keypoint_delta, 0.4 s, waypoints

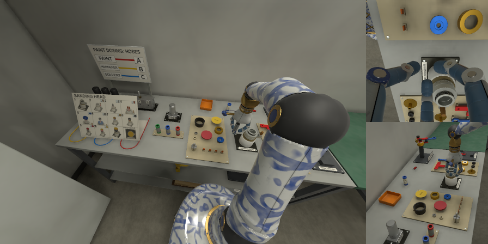R 296 529 432, 1 100 0, 62 -1 78, 24, tips 0 -20 147, 17 10 147, -17 10 146. Base. Head 9 47. Camera 1563, 0 73 68, 100 0 0

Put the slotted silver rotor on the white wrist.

R351504483496499496502500503t500500500i501500500m500500500 B500500500 E499499
